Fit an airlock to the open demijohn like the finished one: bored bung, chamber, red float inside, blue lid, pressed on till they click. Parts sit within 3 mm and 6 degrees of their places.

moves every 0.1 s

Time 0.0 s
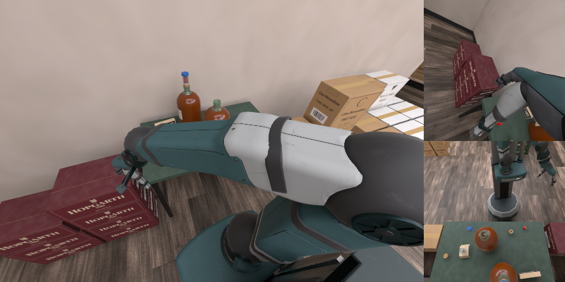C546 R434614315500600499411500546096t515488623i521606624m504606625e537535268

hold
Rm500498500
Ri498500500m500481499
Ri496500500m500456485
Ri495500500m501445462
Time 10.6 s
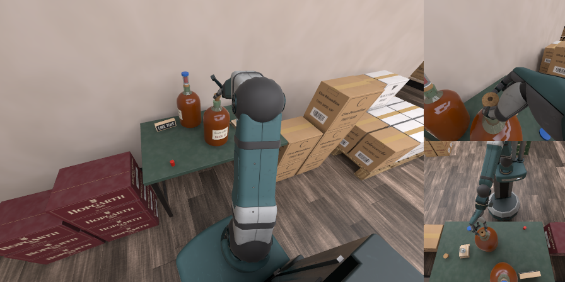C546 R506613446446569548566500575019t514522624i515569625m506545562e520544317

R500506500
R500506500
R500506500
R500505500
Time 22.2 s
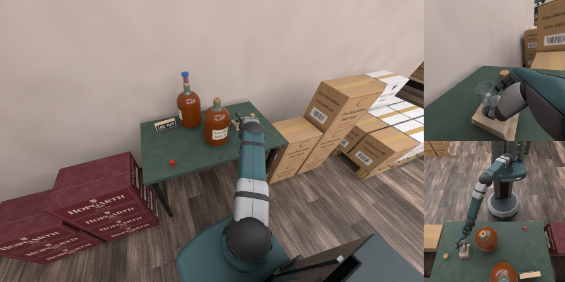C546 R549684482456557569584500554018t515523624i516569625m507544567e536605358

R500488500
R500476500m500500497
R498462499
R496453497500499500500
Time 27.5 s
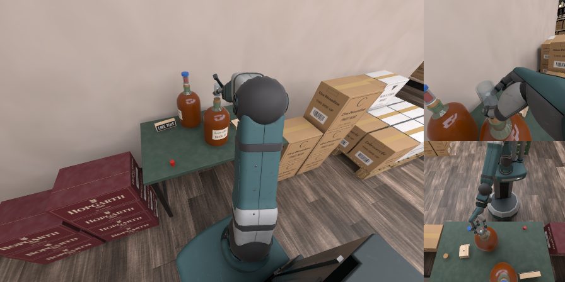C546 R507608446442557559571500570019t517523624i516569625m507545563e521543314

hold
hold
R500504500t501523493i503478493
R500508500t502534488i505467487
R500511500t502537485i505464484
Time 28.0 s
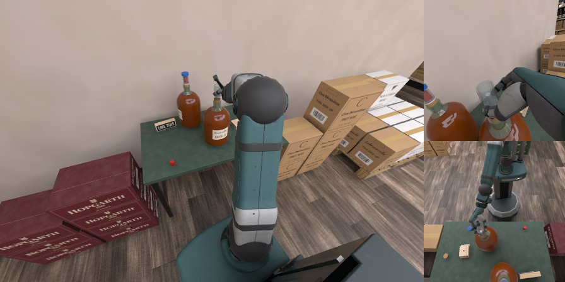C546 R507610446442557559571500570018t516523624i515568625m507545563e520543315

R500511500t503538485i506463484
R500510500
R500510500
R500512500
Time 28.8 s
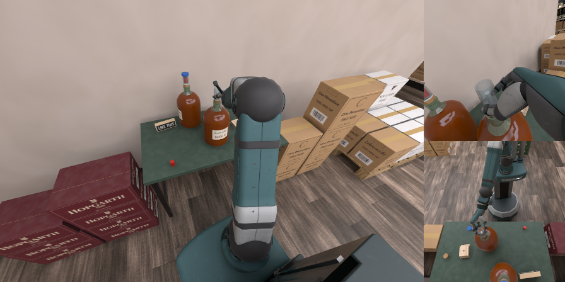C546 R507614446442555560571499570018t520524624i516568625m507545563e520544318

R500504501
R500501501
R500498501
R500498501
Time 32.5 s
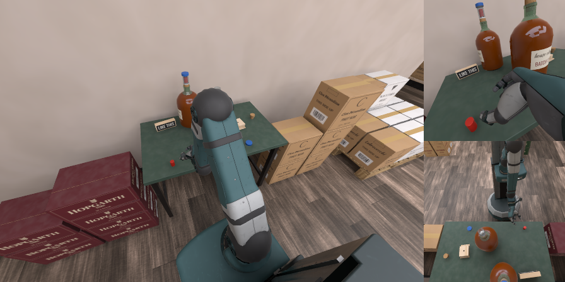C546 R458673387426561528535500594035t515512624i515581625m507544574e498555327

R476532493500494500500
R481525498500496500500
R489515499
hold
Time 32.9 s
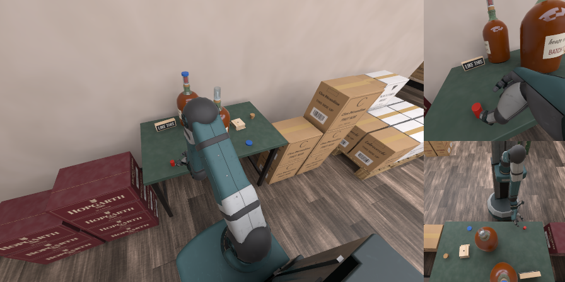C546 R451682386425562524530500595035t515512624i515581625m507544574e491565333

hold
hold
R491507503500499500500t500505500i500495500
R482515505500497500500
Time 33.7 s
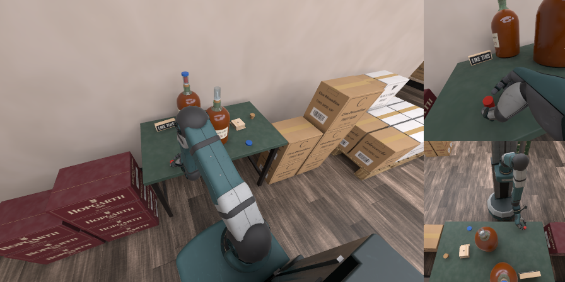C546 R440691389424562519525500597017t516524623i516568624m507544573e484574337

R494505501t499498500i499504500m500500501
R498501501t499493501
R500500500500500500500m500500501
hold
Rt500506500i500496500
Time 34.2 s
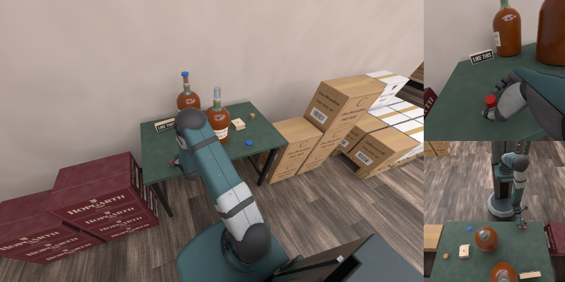C546 R439691389424562519524500597025t515519624i515575625m506543574e483575337

hold
hold
Rt500504500i500496500
Rt500504500i500496500
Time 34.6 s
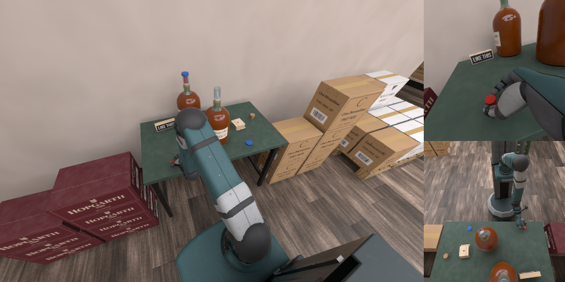C546 R439691389424562519524500597016t515526624i515570625m506543574e483575337

Ri500496500
Rt500504500i500496500
Rt500504500i500496500
Rt500504500i500496500
Rt500501500i500499500
Rt500505499i501495499m500500499
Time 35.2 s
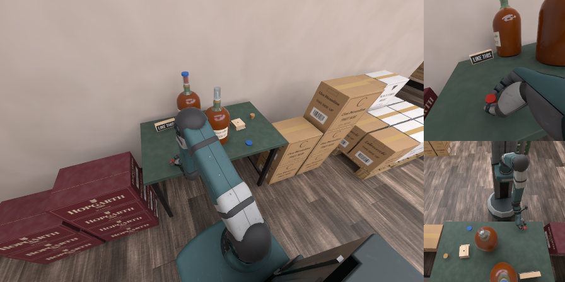C546 R439691389424562519524500597010t515529625i515567626m506543574e483575337

Rt500509497i501490497m500500497
Rt501511497i502489497
Rt501512497i501488497m500500497
Rt501511497m500500497
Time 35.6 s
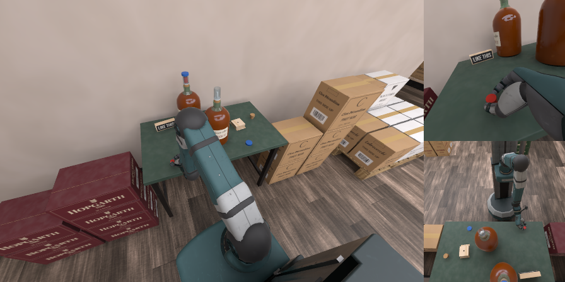C546 R439691389424562519524500597008t515531624i515565625m506544571e483575337

Rm500500497
Rm500500497
R500498500
R501489500m500500497
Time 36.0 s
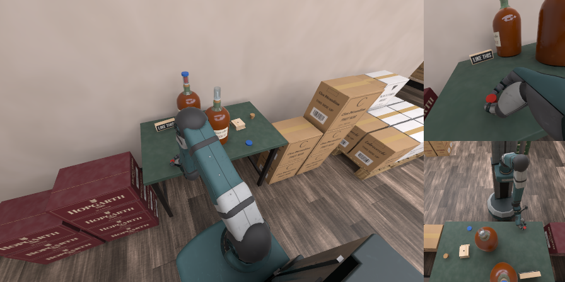C546 R439691389424562519524500597008t515531624i515565625m506544568e483575337

R502477501
R505465505500501500500m500500497
R510458509500503500500
R516455513500504500500m500501498
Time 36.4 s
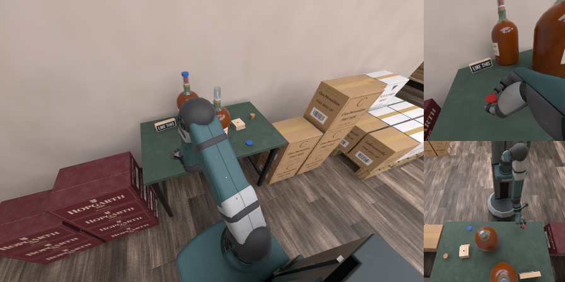C546 R442675392424562521527500596008t515531624i515565625m506544564e489563331

R520456516500505500500
R523457519500506500500
R525458521500506500500
R526459522500507500500
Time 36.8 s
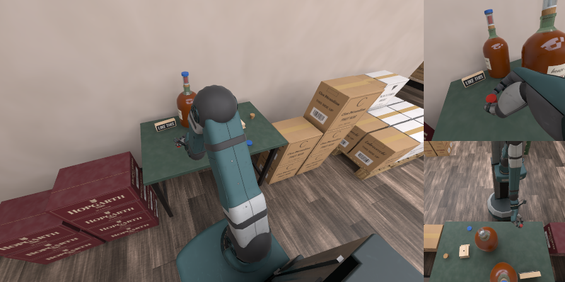C546 R452657400426562528535500593009t515531624i515565625m506545564e499551322

R526460522500507500500
R527460522500507500500
R527460522500506500500
R527460522500506499500
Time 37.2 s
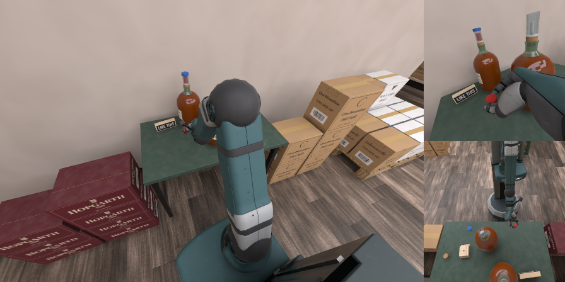C546 R463640410429561535544500590009t515531624i515565625m506545564e508543312

R527460522500506499500
R528459522500506500500
R528460523500507500500
R528461523500506500500
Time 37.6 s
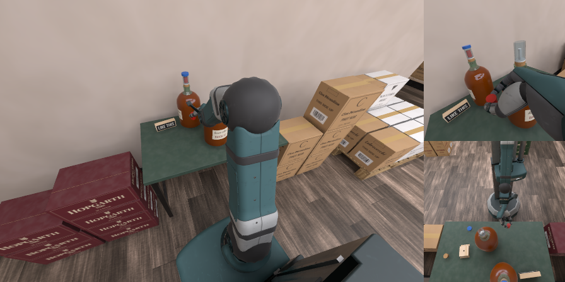C546 R475623419433562541552500585009t515531624i515565625m506545564e514539305

R529461523500506500500
R529461523501506500500
R529462523501506500500
R529462524500506500500
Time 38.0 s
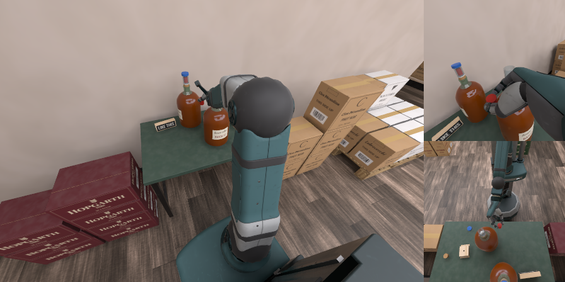C546 R486606429437561547560500580009t515531624i515565625m506545564e517538302

R530462524500506500500
R530463524500506500500
R530464524500506500500
R530471524501505500500
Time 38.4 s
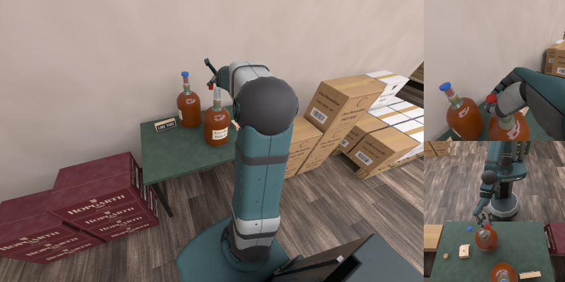C546 R499590440441562552566500575009t515531624i515565625m506545564e519538304

R528481522501505500500
R520499516
R511512508500502500500
R505512503
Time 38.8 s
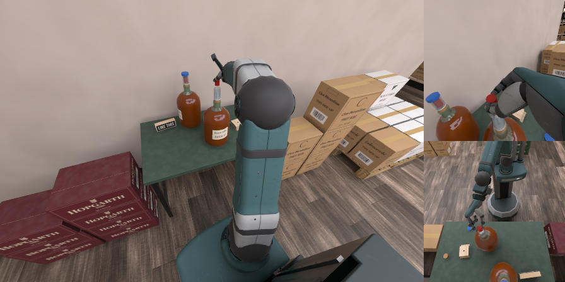C546 R505591445443562555569500572009t515531624i515565625m506545564e520540308

hold
hold
hold
R500502500t500508498i501491498m500500499
R500504500500499499500t500506498i501493498
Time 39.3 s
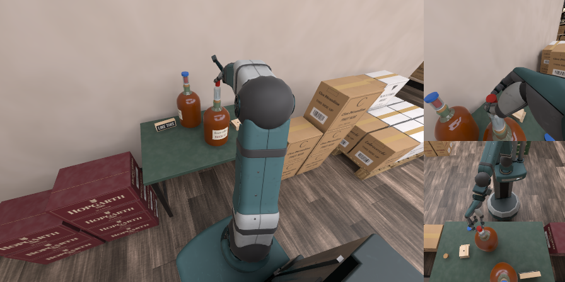C546 R506591445443561555569500572009t515531624i515565625m506545563e521540309

R500505501499499498500t500504499i501495499m500500501
R500506501t500503499i501496499m500500502
R500506501i501497499m500500503
R500505500t500503499i500497499m500499503
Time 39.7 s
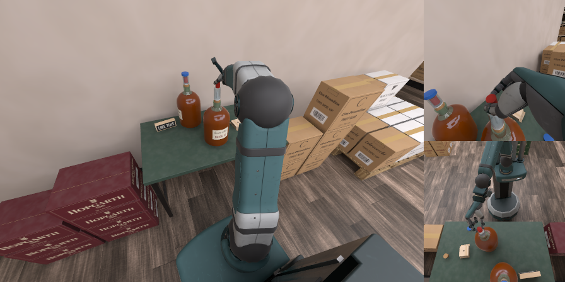C546 R506594446444563554569499573010t515530624i515565625m506545565e521541310

R500505500t500502500i500498500m500499503
R500506500m500500503
R500506500m500500503
R500506500
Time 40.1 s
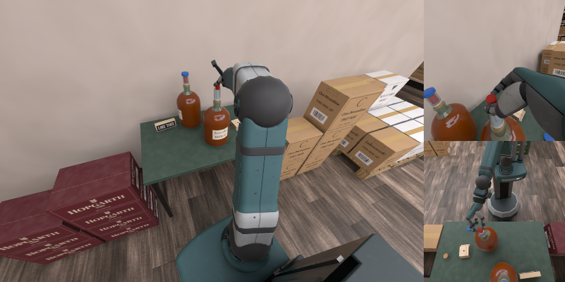C546 R506596446444563554569499573010t515529624i515566626m506544568e521541311

R500505500m500500502
R500505500
R500506500
R500506500t501502499m500500501
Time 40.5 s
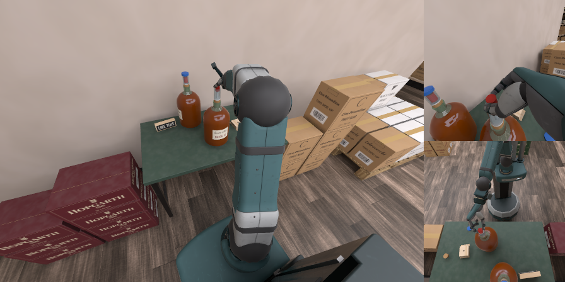C546 R506599446444563554569499573010t515529625i515566626m507544570e520541311

R500504500
hold
Rt500502500
hold
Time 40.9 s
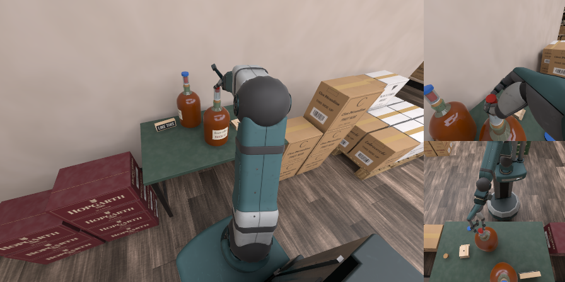C546 R506600446444563554569499573010t515529624i515566626m507543571e520542312

Ri500498499
Rt500501500i500499500
Rt500500499i500501500
Ri500500501
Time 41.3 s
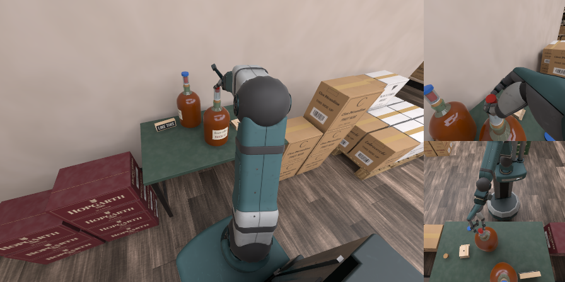C546 R506600446444563554569499573011t515529624i515567626m507544571e520542312

Ri500499500
hold
Rt500501500
hold
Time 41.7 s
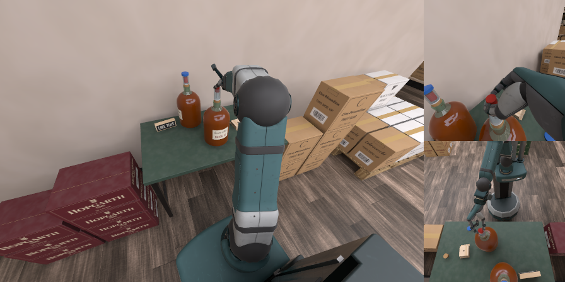C546 R506600446444563554569499573011t515529624i515566626m507544571e520542312

hold
Rt500498500i500502499
Ri500503499
Rt500497501
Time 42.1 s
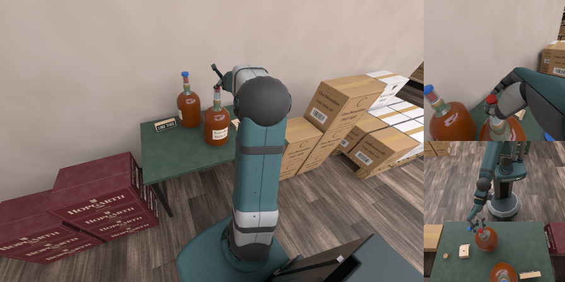C546 R506600446444563554569499573013t515527624i515568625m507544571e520542312

Rt500499500i500501500m500500501
Rm500500502
Ri500499500
R502497498m500500502
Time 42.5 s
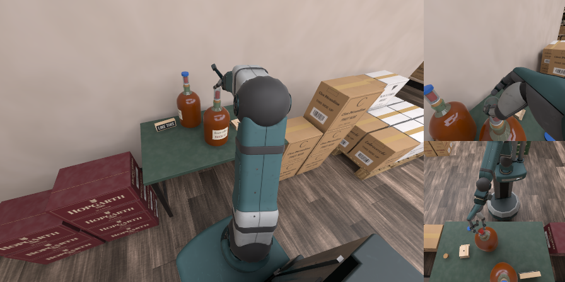C546 R506600446444563554569499573014t515527624i515569625m507543572e520542312

R507492493500501500500t500499500m500500502
R513486488500502500500
R517481484500503500500
R517480483500503500500
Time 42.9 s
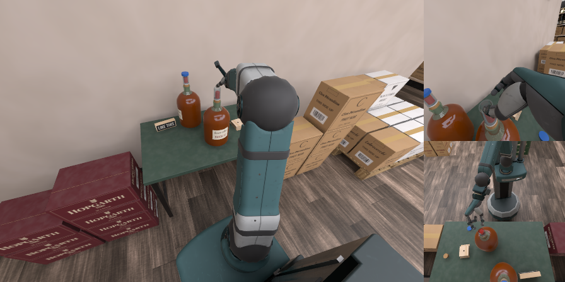C546 R511594441445563555571499571015t515526624i515569625m507543574e522539306

R516482484500503500500
R512487488
R506493495
R502498499
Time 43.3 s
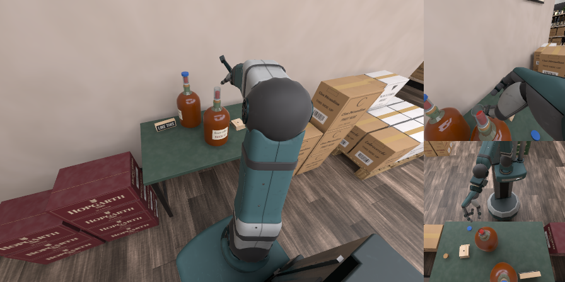C546 R515589436447563557573499569015t515526624i515569625m507543574e522537300

hold
hold
R498500501498498497500t500488500i500512500
R495501501496495493500t500485500i500515500
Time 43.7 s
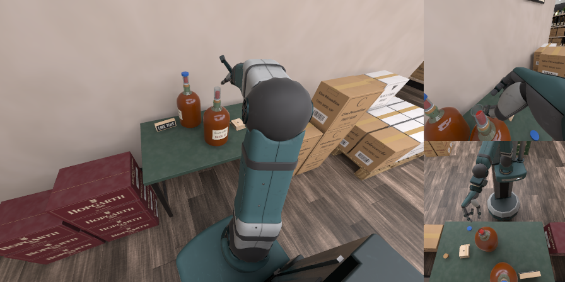C546 R515589437447564556572499569018t515524624i515571625m507543574e522537300

R493502502494493490500
R492502501493491489500t500493500
R491502502493490489500
R490503502493490489500
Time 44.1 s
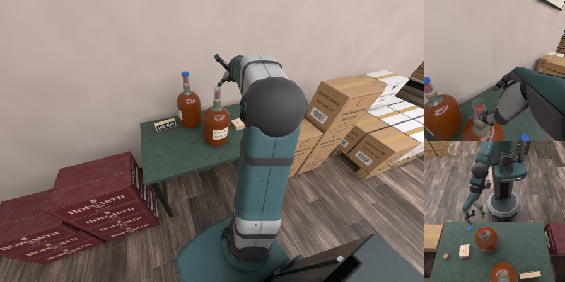C546 R512590437452577543563495578037t515511624i515583625m507543574e522538303

R490503502493489489500
R490503501493489489500
R491503502493489489500
R491503502493488489500
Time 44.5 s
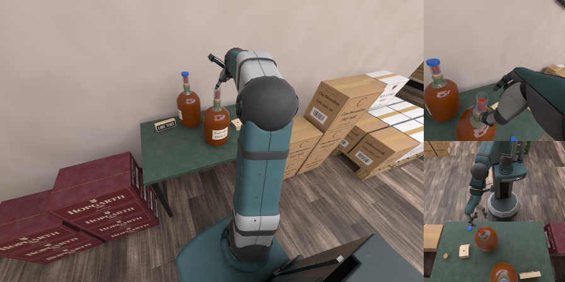C546 R509592437461588527548495587038t515510624i515583625m507543574e521540308

R490504502493488489500
R490504501494488490500
R491504501494490492500
R493504501495491493500
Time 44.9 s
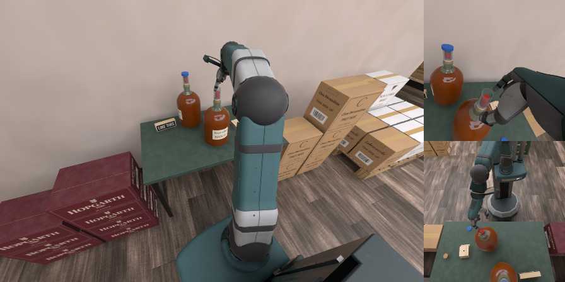C546 R505594437471595513532497595038t515510624i515583625m507543574e520543313

R494506501496492494500
R496508501497494496500
hold
R499502500
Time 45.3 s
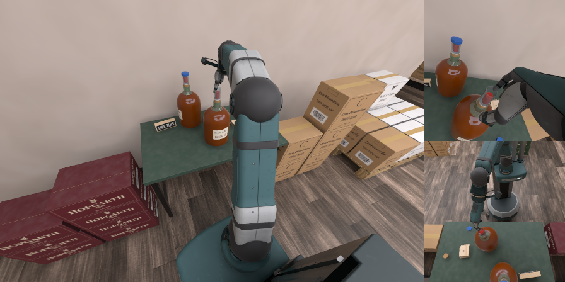C546 R504597437476597506524500597038t515510624i515583625m507543574e519544316

R499500499500500500500
hold
R500501500
R500506499
